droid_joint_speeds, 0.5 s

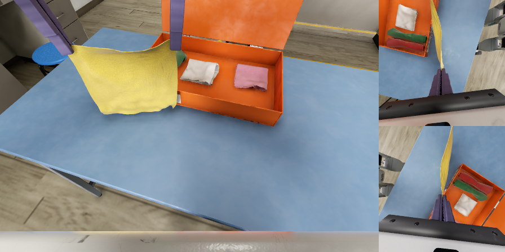R joints 127 -2 -120 58 -40 82 -47, 518 30 247, 2 11 -99, 100 9 3, 2. L joints 134 44 -123 86 -56 87 -51, 496 263 251, 4 -12 -99, -100 -9 -3, 2. Torso joints 303. Base. Head 0 55. Camera 142 0 461, 57 0 -82, 0 -100 0

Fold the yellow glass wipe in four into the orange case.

[0.13, 0.15, 0.00, 0.49, -0.06, -0.27, 0.21, 1.00, 0.11, 0.20, -0.02, 0.40, -0.12, -0.12, 0.19, 1.00, 0.000, 0.000, 0.000, 0.000, 0.00, 0.00]
